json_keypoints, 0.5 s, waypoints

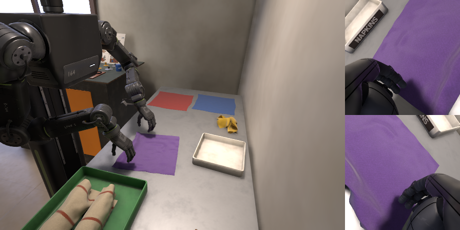R 276 -54 849, -23 -6 -97, 94 24 -24, 51, tips 13 8 104, 18 71 105, 3 71 105, -11 71 102, -23 73 91. L 280 181 846, -18 4 -98, -95 24 18, 50, tips 12 -8 104, 18 -71 105, 3 -71 105, -10 -71 102, -23 -73 92. Base. Camera 627 -608 1383, -21 85 -48, 97 26 3
{"right": {"points": [303.8, -45.9, 966.0, 243.1, -61.9, 857.8, 309.6, -45.2, 841.1], "thumb": [12.7, 7.6, 104.3], "index": [17.9, 70.5, 105.2], "middle": [3.1, 70.9, 105.5], "ring": [-10.7, 71.1, 102.5], "little": [-23.1, 72.8, 91.2]}, "left": {"points": [301.9, 176.2, 963.9, 246.8, 189.6, 852.4, 313.8, 172.9, 839.5], "thumb": [12.3, -7.8, 104.5], "index": [17.8, -70.8, 105.0], "middle": [3.5, -70.6, 105.2], "ring": [-10.4, -70.9, 102.5], "little": [-23.0, -72.9, 91.6]}, "base": [0.0, 0.0, 0.000]}

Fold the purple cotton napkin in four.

{"right": {"points": [296.6, -64.0, 1000.9, 252.6, -73.4, 884.1, 322.2, -60.3, 878.4], "thumb": [12.8, 7.6, 104.3], "index": [17.8, 70.6, 106.0], "middle": [3.0, 71.0, 105.5], "ring": [-10.6, 71.2, 102.5], "little": [-23.0, 72.8, 91.2]}, "left": {"points": [291.6, 196.4, 988.1, 249.4, 204.6, 870.7, 318.1, 191.3, 866.0], "thumb": [12.4, -7.8, 104.5], "index": [17.8, -70.8, 104.9], "middle": [3.5, -70.7, 105.1], "ring": [-10.3, -71.1, 102.5], "little": [-22.7, -72.3, 91.4]}, "base": [-0.1, 0.0, 0.000]}
